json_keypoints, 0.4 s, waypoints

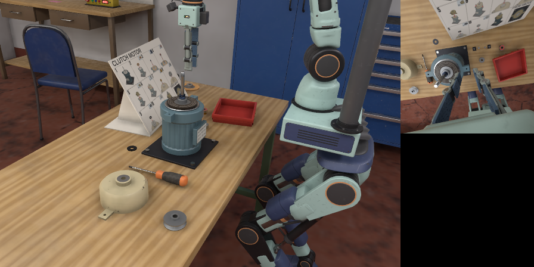R 436 118 283, 0 0 -100, 10 -99 0, 36. Base. Camera -41 1136 606, 35 -82 -46, -91 -41 4
{"arm": {"points": [436.2, 118.4, 402.7, 433.0, 146.0, 282.6, 438.8, 89.9, 282.8]}, "base": [0.0, 0.0, 0.000]}

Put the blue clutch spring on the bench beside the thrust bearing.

{"arm": {"points": [425.2, 194.3, 442.3, 424.0, 222.5, 322.3, 424.6, 166.1, 322.3]}, "base": [-0.1, 0.2, 0.000]}
